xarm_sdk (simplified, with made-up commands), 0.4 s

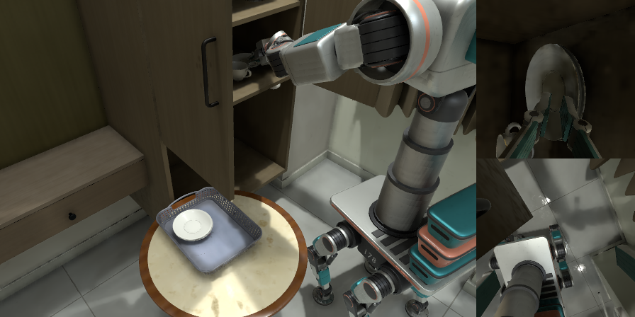R 330 -218 1110, 0 0 -100, 0 -100 0, 144. L 867 137 882, 82 0 -57, -57 0 -82, 15. Camera -497 954 1588, 68 -37 -63, -48 -88 0
right.set_servo_cartesian([329.5, -217.9, 1110.1, -180.0, 0.1, 0.0])
right.set_gripper_position(849)
left.set_servo_cartesian([866.8, 137.1, 882.4, -124.9, 0.0, -90.0])
left.set_gripper_position(88)

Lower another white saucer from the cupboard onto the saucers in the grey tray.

right.set_gripper_position(850)
left.set_servo_cartesian([856.3, 137.6, 878.7, -124.9, 0.0, -90.0])
